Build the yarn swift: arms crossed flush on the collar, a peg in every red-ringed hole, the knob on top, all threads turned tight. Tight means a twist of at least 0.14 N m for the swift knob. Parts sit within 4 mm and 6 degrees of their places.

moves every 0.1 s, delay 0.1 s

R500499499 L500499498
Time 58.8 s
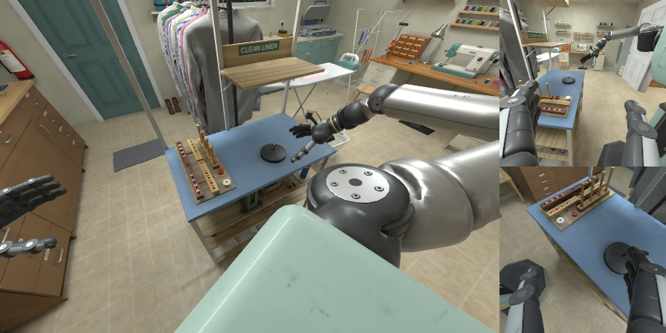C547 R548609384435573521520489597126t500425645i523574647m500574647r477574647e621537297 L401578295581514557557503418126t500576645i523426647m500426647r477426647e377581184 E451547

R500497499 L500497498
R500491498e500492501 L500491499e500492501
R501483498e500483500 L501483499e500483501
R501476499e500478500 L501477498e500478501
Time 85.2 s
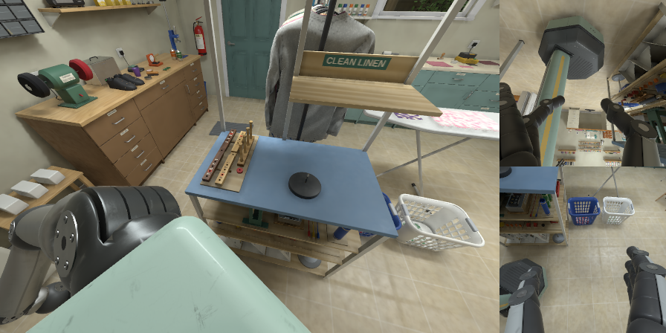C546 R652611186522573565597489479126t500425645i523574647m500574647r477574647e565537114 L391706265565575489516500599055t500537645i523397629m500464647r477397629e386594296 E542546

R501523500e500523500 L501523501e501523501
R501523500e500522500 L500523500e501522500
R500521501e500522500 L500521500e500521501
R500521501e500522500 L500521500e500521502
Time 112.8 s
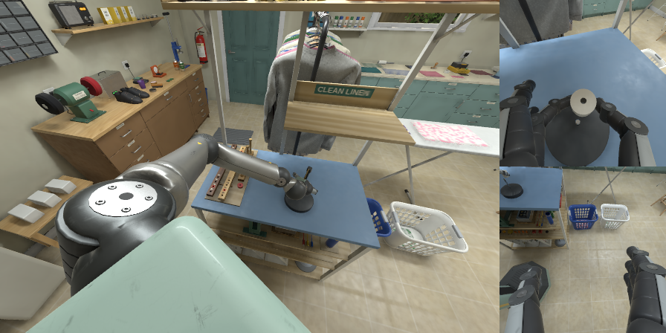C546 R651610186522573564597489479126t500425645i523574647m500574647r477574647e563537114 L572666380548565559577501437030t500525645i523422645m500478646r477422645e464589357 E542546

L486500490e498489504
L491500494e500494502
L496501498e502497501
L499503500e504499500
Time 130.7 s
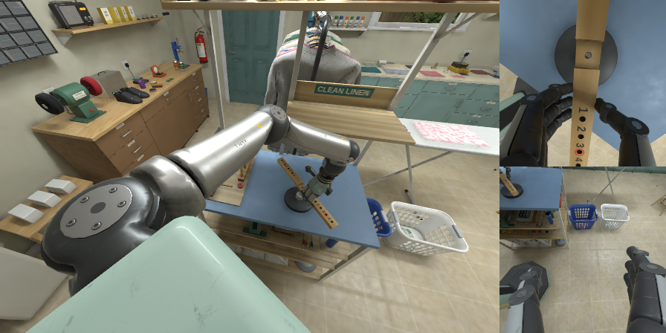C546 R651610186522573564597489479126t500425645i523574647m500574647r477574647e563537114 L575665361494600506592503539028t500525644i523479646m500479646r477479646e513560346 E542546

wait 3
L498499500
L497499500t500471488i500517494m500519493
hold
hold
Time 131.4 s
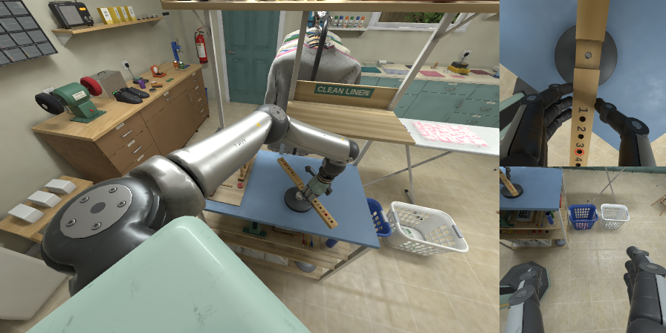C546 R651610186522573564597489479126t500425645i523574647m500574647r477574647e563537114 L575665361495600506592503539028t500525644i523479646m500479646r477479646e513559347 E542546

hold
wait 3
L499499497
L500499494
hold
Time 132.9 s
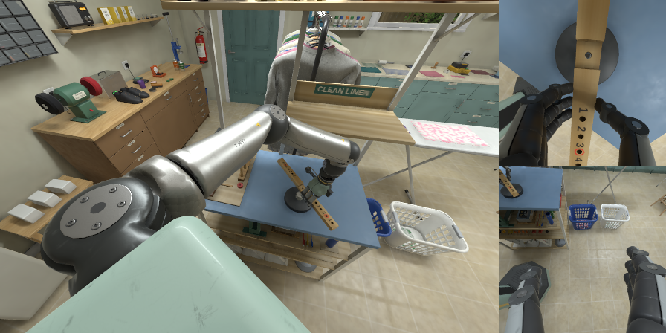C546 R651610186522573564597489479126t500425645i523574647m500574647r477574647e563537114 L575665360495600506592503539028t500525644i523479646m500480646r477479646e513560347 E542546

hold
L499502500
L499504500
L498505499
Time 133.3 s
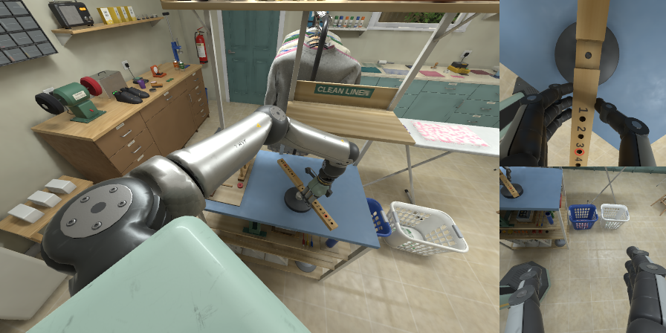C546 R651610186522573564597489479126t500425645i523574647m500574647r477574647e563537114 L575667360495600506592503539028t500525644i523479646m500480646r477479646e513560346 E542546

L498503499
L499501500
hold
hold
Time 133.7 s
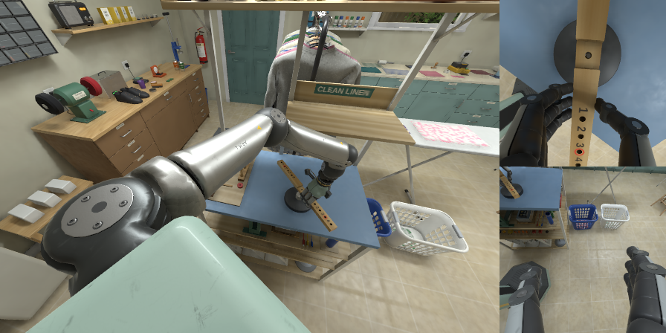C546 R651610186522573564597489479126t500425645i523574647m500574647r477574647e563537114 L575669360495600506592503539028t500525644i523479646m500480646r477479646e514562346 E542546

hold
L498503499
L498506499
L499505499
L499502500500501500500
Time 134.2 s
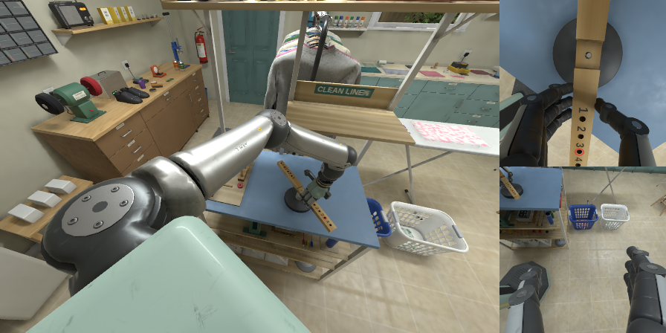C546 R651610186522573564597489479126t500425645i523574647m500574647r477574647e563537114 L575670360495600506592503539028t500525644i523479646m500480646r477479646e514563346 E542546

L499501500500502500500
L499501500
L498500499501499500500
L498499499501498500500
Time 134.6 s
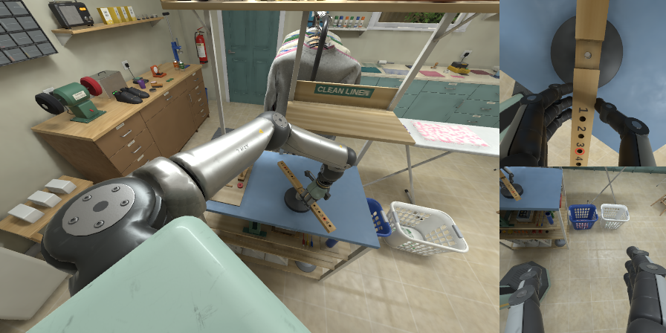C546 R651610186522573564597489479126t500425645i523574647m500574647r477574647e563537114 L575672360495600506593503538028t500525644i523479646m500480646r477480646e514564345 E542546

L498499500500497500500
L498499500500497500500
L498499500500499500500
L498499500500502500500
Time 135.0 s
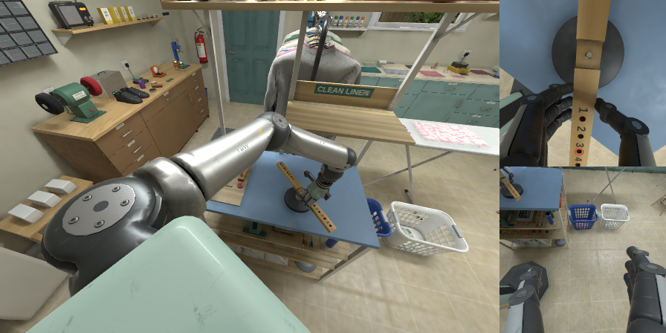C546 R651610186522573564597489479126t500425645i523574647m500574647r477574647e563537114 L575672360494600506591503541028t500525644i523480646m500480646r477479646e514564345 E542546

L498499500500503500500
hold
L498498501
L498498501501498500500
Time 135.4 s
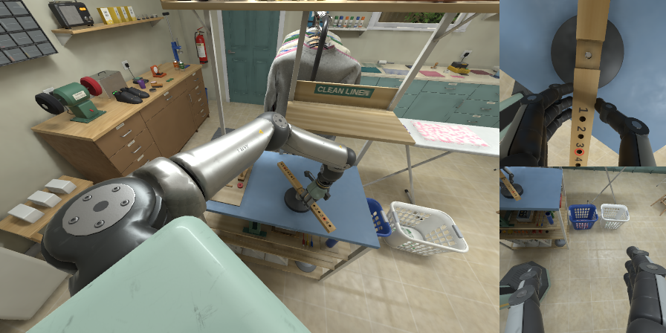C546 R651610186522573564597489479126t500425645i523574647m500574647r477574647e563537114 L575672360495600506592503539028t500525644i523480646m500480646r477479646e514564345 E542546

L498499500
L498500499501498500500
L498501499500500500500i500517493m500519492r500515495
L498502499500502500500
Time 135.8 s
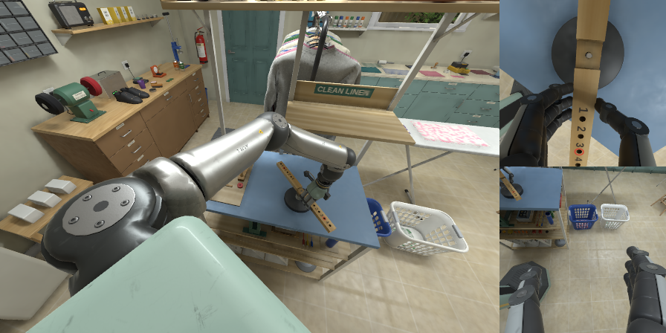C546 R651610186522573564597489479126t500425645i523574647m500574647r477574647e563537114 L575672360494600506591502541028t500525644i523480646m500480646r477479646e514564345 E542546

L499504500
L499506500
L499507500
L499506500
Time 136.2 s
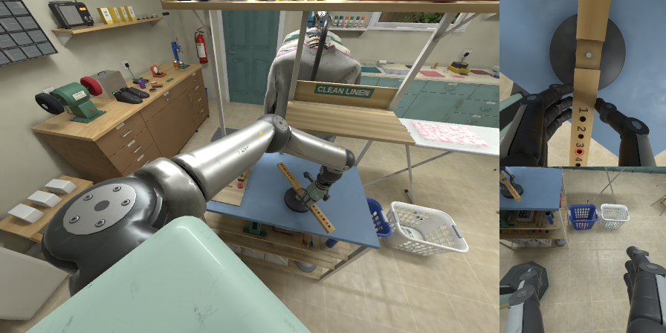C546 R651610186522573564597489479126t500425645i523574647m500574647r477574647e563537114 L575674360494600506592503539028t500525644i523480646m500480646r477479646e515566345 E542546

hold
L498500499
hold
hold
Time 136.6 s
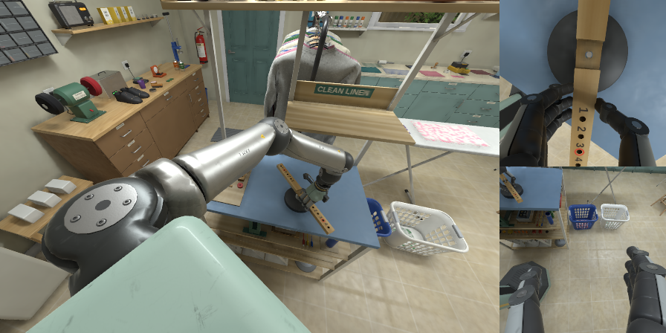C546 R651610186522573564597489479126t500425645i523574647m500574647r477574647e563537114 L575676360495600506592503539028t500525644i523480646m500480646r477480646e515567344 E542546

L498499500t500478492i500513495m500515495r500511497
Lt500492498i500505499m500505499r500504499
Lt500501500i500499500m500499500r500499500
hold
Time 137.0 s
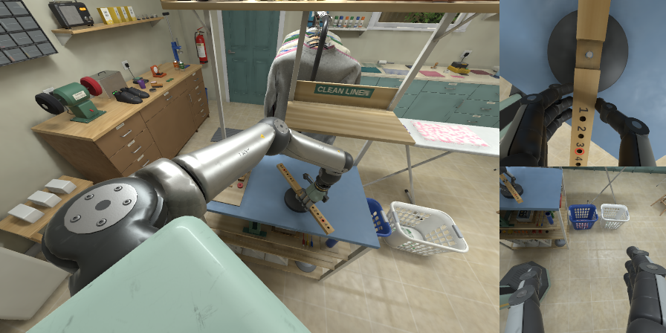C546 R651610186522573564597489479126t500425645i523574647m500574647r477574647e563537114 L575676360495600506592503539029t500526645i523479647m500479646r477479646e515567344 E542546

Li500499500m500499500r500499500
Lt500500499i500499500m500499500r500499500
Lt500502500i500497500m500497500r500497500
Lt500504500i500496500m500496500r500495500
Lt500504500r500497500
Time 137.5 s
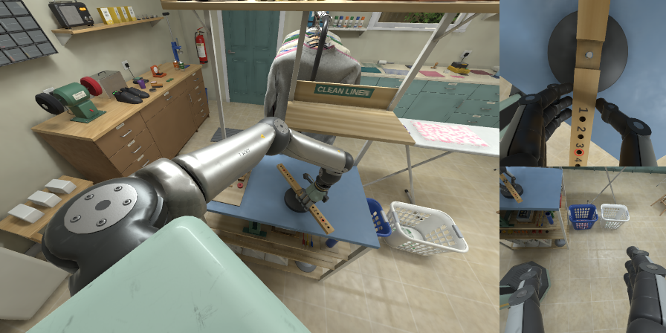C546 R651610186522573564597489479126t500425645i523574647m500574647r477574647e563537114 L575676360494600506592503539034t500528644i523477647m500476647r477476646e515567344 E542546

Lt500503500i500496500m500496500r500496500
L499497499t500501500i500497500m500497500
L498488499t500499500i500497500
L496478501
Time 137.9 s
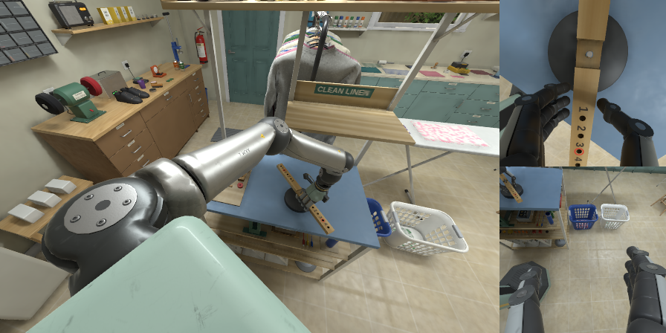C546 R651610186522573564597489479126t500425645i523574647m500574647r477574647e563537114 L575675360494600506592503539041t500531644i523472647m500472647r477472646e515567344 E542546

L488475503500501500500m500499500r500499500
L477477505500503500500t500500501
L463487509500505499500
L452497512500507500500
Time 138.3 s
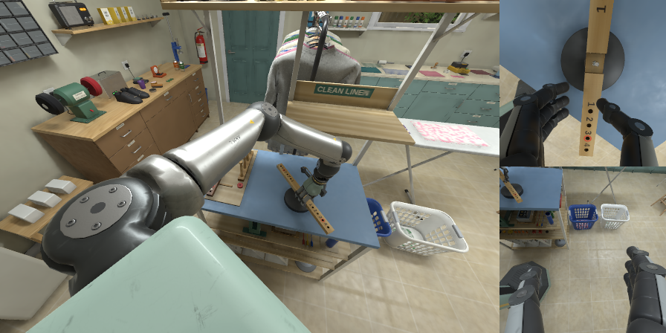C546 R651610186522573565597489479126t500425645i523574647m500574647r477574647e563537114 L568666362495600507593502536042t500531645i523471647m500471647r477471646e508559350 E542546

L447501513499508500500
L448501514500508500500
L449502515500508500500
L449502516500508500500
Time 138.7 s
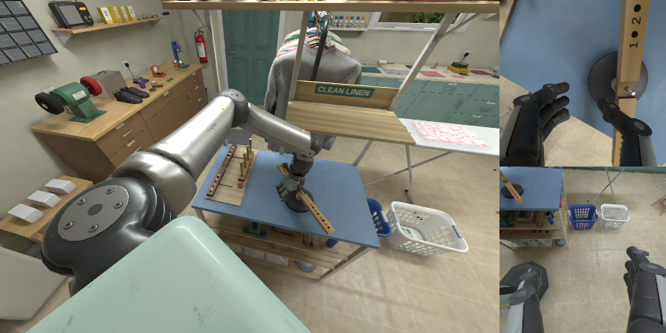C546 R651610186522573564597489479126t500425645i523574647m500574647r477574647e563537114 L547666368496600508597502525042t500531645i523471647m500471647r477471646e489556359 E542546

L449502519500508500500
Re501499500 L450502521500508500500e452502506
L450502522500508500500
L451502523501507500500
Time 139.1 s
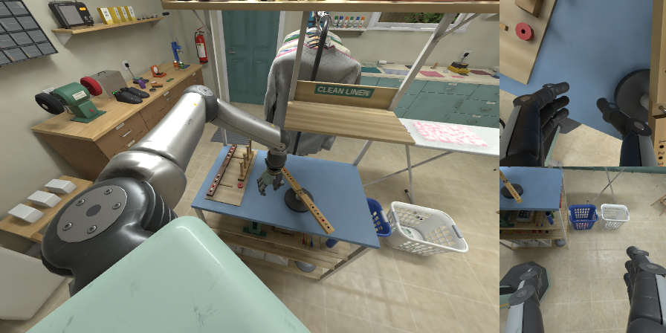C546 R651610186522573565597489479126t500425645i523574647m500574647r477574647e563537114 L525667377497600509599501513042t500531645i523471647m500471647r477471646e467555364 E542546

L452502524501507499500e455506498
L453502524500508499500e457507496
L452502526500508500500
L454501527501508500500
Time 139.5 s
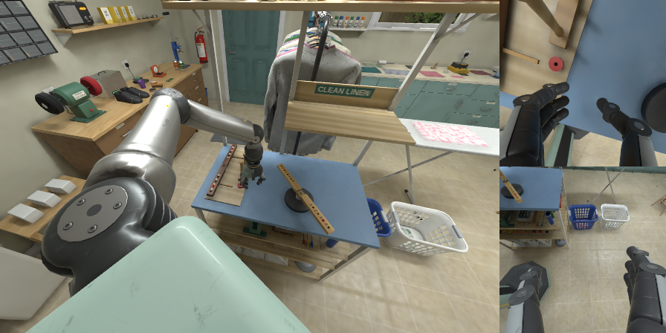C546 R651610186522573564597489479126t500425645i523574647m500574647r477574647e564537114 L504668388499600510600501501042t500531645i523471647m500471647r477471646e447556363 E542546

Re501501500 L455502528501507500500e467506491
L455502529501507500500
L455502531501507500500
L457501532501508499500
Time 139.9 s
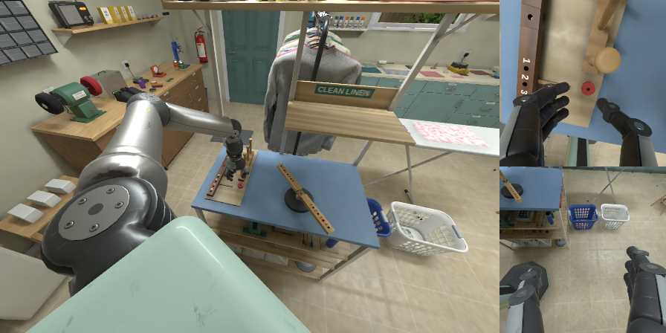C546 R652610186522573564597489479126t500425645i523574647m500574647r477574647e564537114 L485669402500599511599501490042t500531645i523471647m500471647r477471646e433558359 E542546

L458501532501508500500
L459502532501507500500
L463504529501506500500
L469508524501505500500
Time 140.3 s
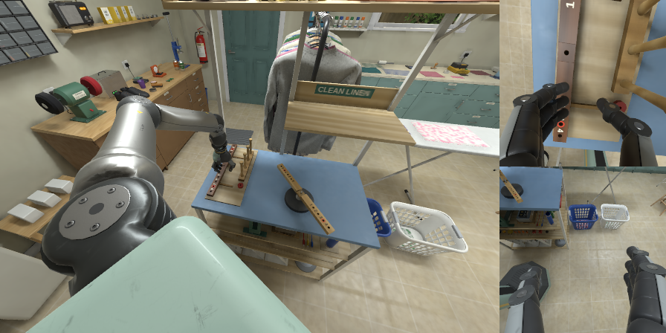C546 R652610186522573564597489479126t500425645i523574647m500574647r477574647e564537114 L467671416502599512598500479042t500531645i523471647m500471647r477471646e428559357 E542546

L481513514501503500500
L491515506
L497510501500501500500
hold
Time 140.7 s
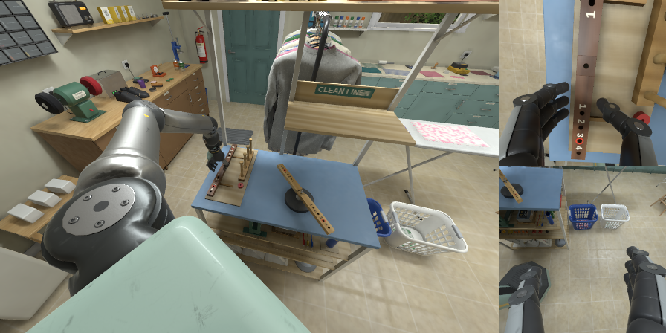C546 R652610186522573564597489479126t500425645i523574647m500574647r477574647e564537114 L460677422503599512597500475042t500531645i523471647m500471647r477471646e430562357 E542546

hold
hold
hold
L500499500
hold
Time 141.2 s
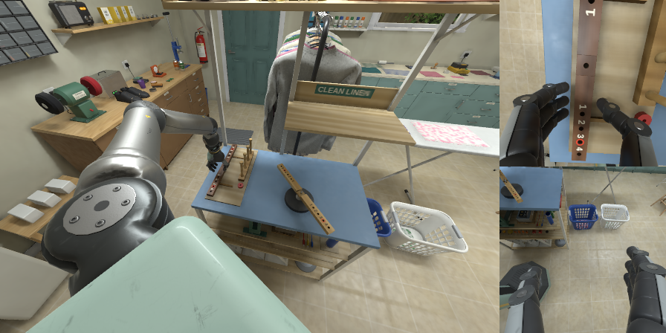C546 R652610186522573564597489479126t500425645i523574647m500574647r477574647e564537114 L460677422503599512597500474042t500531645i523471647m500471647r477471646e430562358 E542546

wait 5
L500499499
hold
L500499499
hold
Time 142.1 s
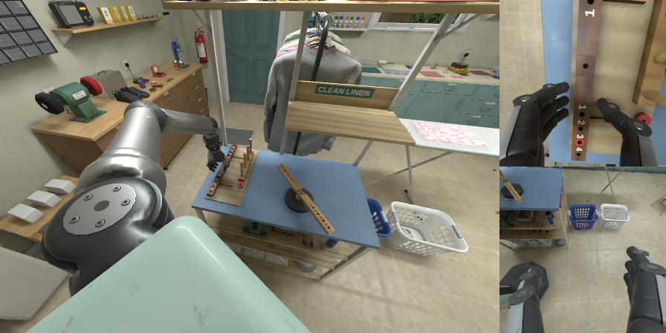C546 R652610186522573564597489479126t500425645i523574647m500574647r477574647e564537114 L460677422503599512597500474042t500531645i523471647m500471647r477471646e430562358 E542546

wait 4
L499503498504499499500
L499507497508499498500
L498513497507500498500
L499518498503500499500
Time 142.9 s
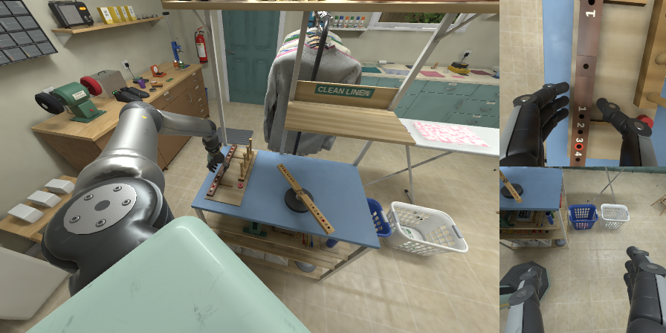C546 R652610186522573564597489479126t500425645i523574647m500574647r477574647e564537114 L460679421504598517597500475042t500531645i523471647m500471647r477471646e426563356 E542546

L500517499
L500512500501500500500
L499506500
L499501499
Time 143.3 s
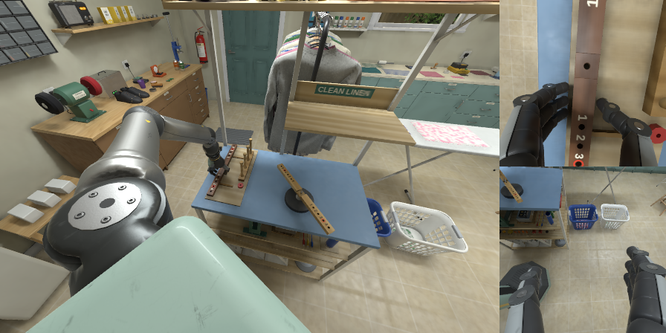C546 R652610186522573564597489479126t500425645i523574647m500574647r477574647e564537114 L460686421505598520597500475042t500531645i523471647m500471647r477471646e428566356 E542546

hold
hold
Lt500497500i500502500m500502500r500501500
Lt500494500i500505500m500505500r500505500
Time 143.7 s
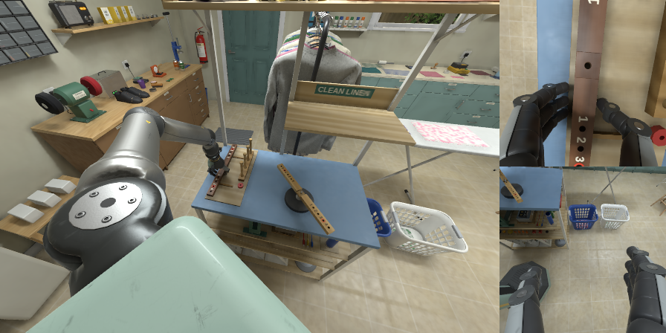C546 R652610186522573564597489479126t500425645i523574647m500574647r477574647e564537114 L460686421505598521597500475042t500531645i523471647m500471647r477471646e428566357 E542546

hold
Lt500494500i500505500m500505500r500505500
Lt500500499i500505500m500505500r500505500
Li500505500m500505500r500505500
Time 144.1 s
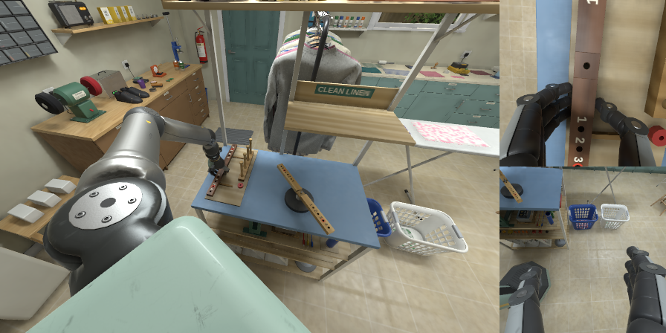C546 R652610186522573564597489479126t500425645i523574647m500574647r477574647e564537114 L460686421505598520597500475033t500526645i523476647m500476647r477475646e428566356 E542546

Li500502500m500500499r500500501
Lt500485496i500505498m500504498r500504499
Lt500473491i500509497m500509497r500509497
Lt500466485i500514495m500516495r500516494
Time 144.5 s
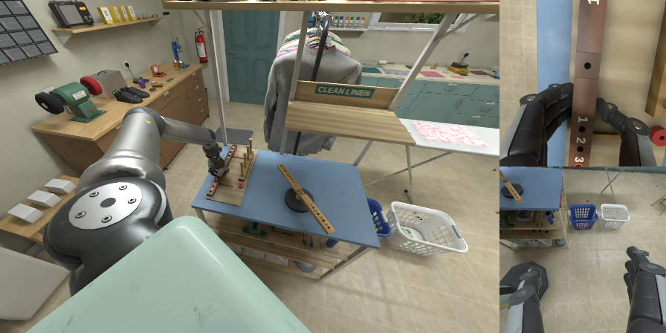C546 R652610186522573564597489479126t500425645i523574647m500574647r477574647e564537114 L460686421505598520597500475030t500526645i523478647m500478646r477478647e428566356 E542546

L500498499t500469486i500516495m500517495
L500494499i500517494m500518494r500518493
L500488499
L500482500
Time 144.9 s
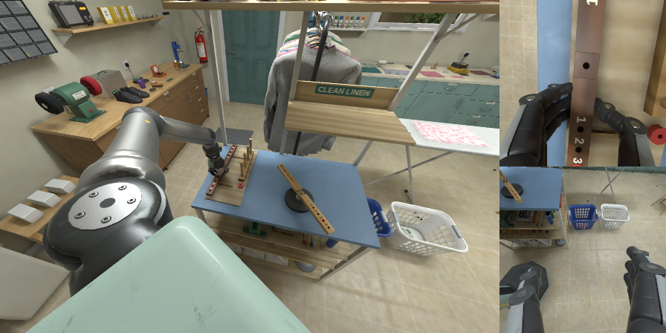C546 R652610186522573564597489479126t500425645i523574647m500574647r477574647e564537114 L460685421505598520597501475028t500523644i523478647m500478646r477478646e428566356 E542546

L499480500
L499481499
L500485499
L500492499
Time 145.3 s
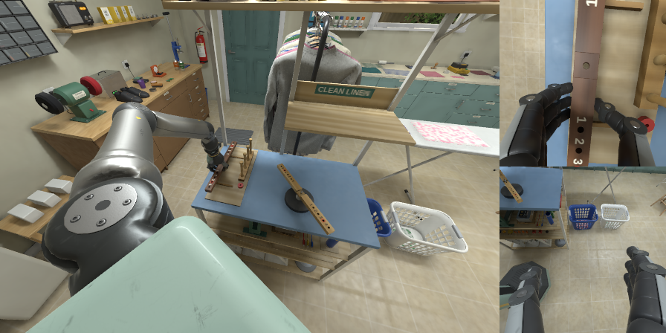C546 R652610186522573564597489479126t500425645i523574647m500574647r477574647e564537114 L460677421505598521597500475028t500523644i523478647m500478646r477478646e424562355 E542546

hold
hold
L499488496e495492499
L499476491
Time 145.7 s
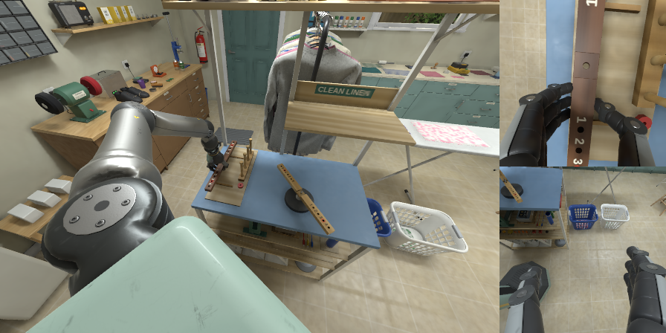C546 R652610186522573564597489479126t500425645i523574647m500574647r477574647e564537114 L460676421505598520597501475028t500523644i523478647m500478646r477478646e424562355 E542546

L500464486
L502457482500501499500
L510456480500504499500
L519460477500506500500
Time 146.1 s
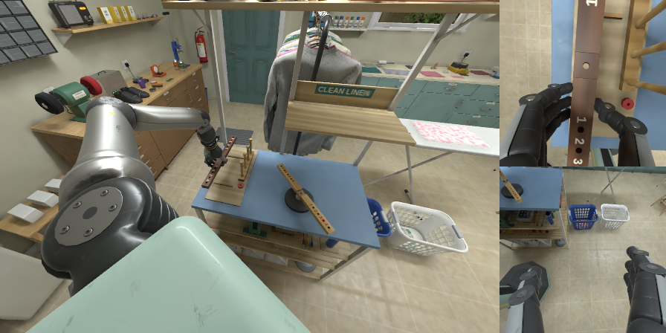C546 R652610186522573564597489479126t500425645i523574647m500574647r477574647e564537114 L461660415506598521596500474028t500523644i523478647m500478646r477478646e415557350 E542546

L529467476500508500500
L536474475500510500500
L541482475500511500500
L544488475500512500500
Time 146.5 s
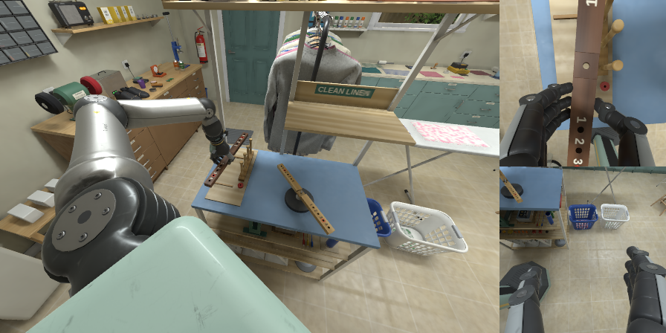C546 R652610186522573564597489479126t500425645i523574647m500574647r477574647e564537114 L474646405508598520592500461028t500523644i523478647m500478646r477478646e411554348 E542546

L544491476501512500500
L544491476501513500500e521491512
L544492475500513500500e524489513
L545493477500512500500
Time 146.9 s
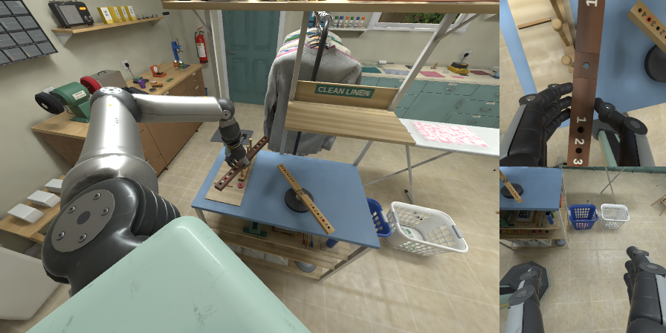C546 R652610186522573564597489479126t500425645i523574647m500574647r477574647e564537114 L494643394511598519583501444028t500523644i523478647m500478646r477478646e419552353 E542546

L544497478501512500500
L545500479501513499500
L545505480500513499500
L546508482500512499500i500518494m500518494r500517495
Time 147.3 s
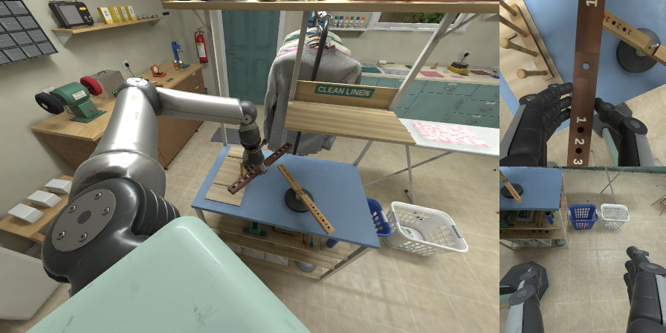C546 R652610186522573564597489479126t500425645i523574647m500574647r477574647e564537114 L514643385515597517571502429028t500523644i523478647m500478646r477478646e432549359 E542546

L544513484501511499500e542501510
Re501501500 L543516485501512499500e543502508
L542519487501512499500
L542521488501511499500
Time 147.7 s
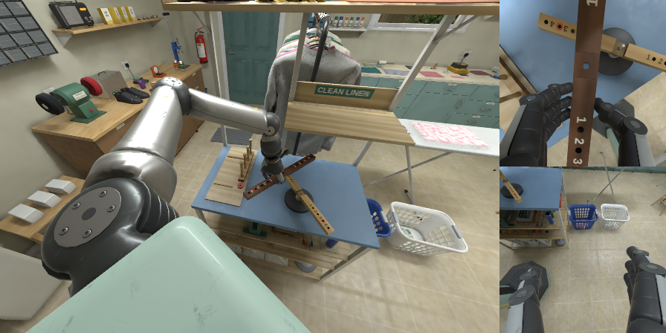C546 R651610186522573564597489479126t500425645i523574647m500574647r477574647e564537114 L534650377517597514557502418028t500523644i523478647m500478646r477478646e451549363 E542546

L541520488501511499500
L537522489501510499500
L527521492501508499500
L516521495501505499500
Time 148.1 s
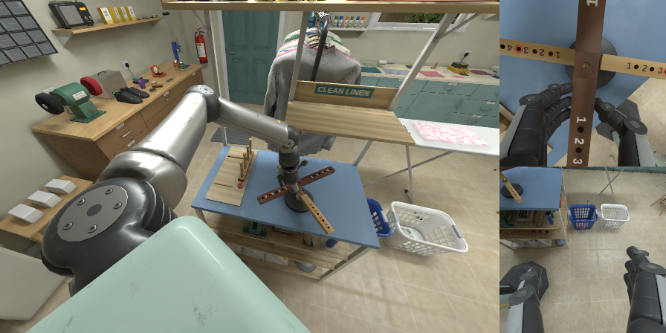C546 R651610186522573564597489479126t500425645i523574647m500574647r477574647e563537114 L552660372520597512543502410028t500523644i523478647m500478646r477478647e469554364 E542546

L507519498
L501516499500501499500
L499509499
hold
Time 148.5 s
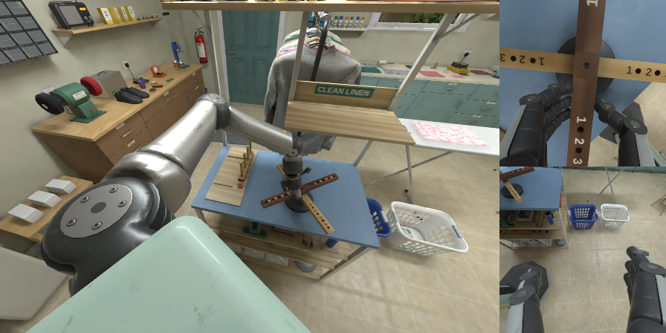C546 R651610186522573564597489479126t500425645i523574647m500574647r477574647e563537114 L555668371520597511540502408028t500523644i523478647m500478646r477478647e475560363 E542546

hold
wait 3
L498499501
hold
hold
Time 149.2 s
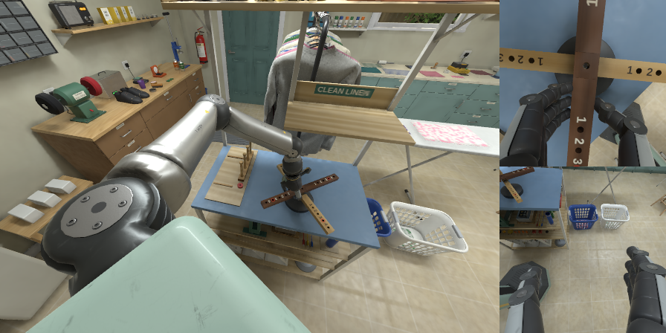C546 R651610186522573564597489479126t500425645i523574647m500574647r477574647e563537114 L555668371521597512540502408028t500523644i523478647m500478646r477478647e475560363 E542546

L498498500
hold
hold
hold
hold
Lt500471487i500518493m500519493
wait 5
L499501500
L499502500
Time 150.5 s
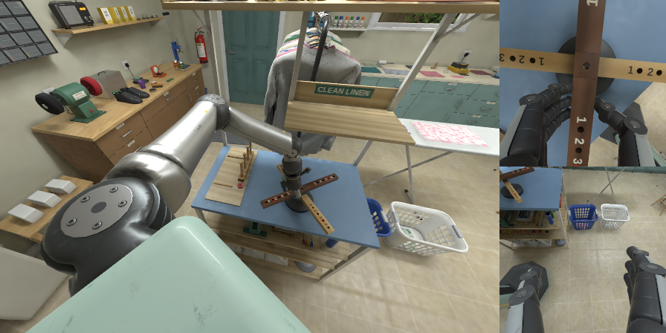C546 R651610186522573564597489479126t500425645i523574647m500574647r477574647e563537114 L555668372521597512540502408028t500523644i523478647m500478646r477478647e475560363 E542546

L498502500
L498501500
L499502500
L499504500
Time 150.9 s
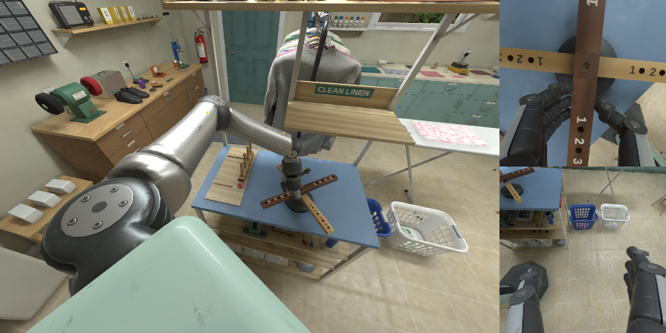C546 R651610186522573564597489479126t500425645i523574647m500574647r477574647e563537114 L555670372521597512540502408028t500523644i523478647m500478646r477478647e475561363 E542546

L499505500
L498504500
hold
hold
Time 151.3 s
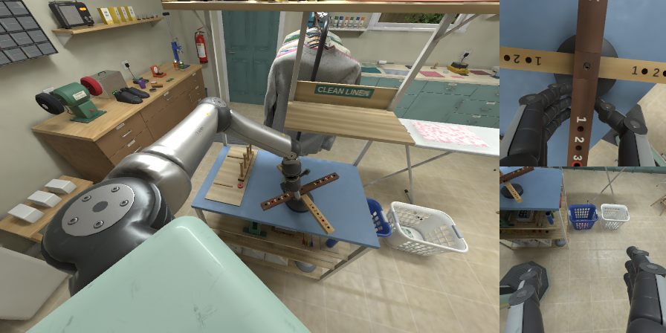C546 R651610186522573564597489479126t500425645i523574647m500574647r477574647e563537114 L555671372521597512540502408028t500523644i523478646m500478646r477478647e476562363 E542546

hold
L498495499
L498491499
L499492500
hold
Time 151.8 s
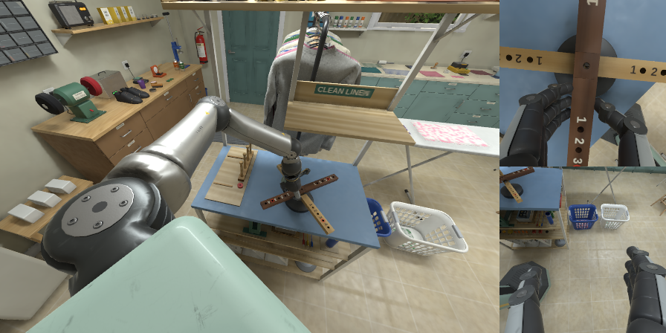C546 R651610186522573564597489479126t500425645i523574647m500574647r477574647e563537114 L555670371521597512540502408028t500523644i523478646m500478646r477478647e475561363 E542546

hold
hold
hold
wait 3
L500499500
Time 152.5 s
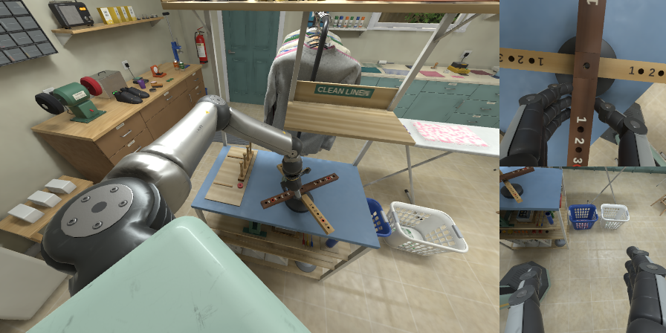C546 R651610186522573564597489479126t500425645i523574647m500574647r477574647e563537114 L555669372521597512540502408028t500523644i523478646m500478646r477478647e475561363 E542546

hold
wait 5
L499498499
L500497499
L500497499
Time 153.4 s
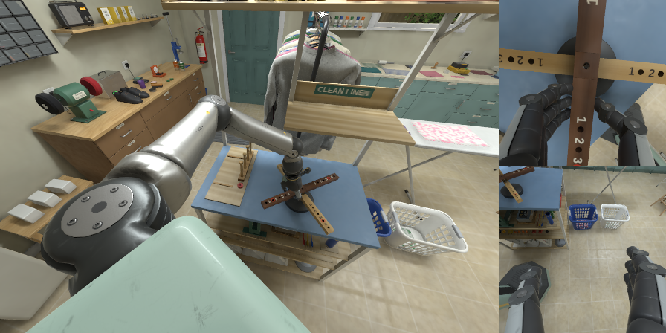C546 R651610186522573564597489479126t500425645i523574647m500574647r477574647e563537114 L556669372521597512540502408028t500523644i523478646m500478646r477478647e476561362 E542546

hold
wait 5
L498500500t500472488r500517494
L498501500
L498501501
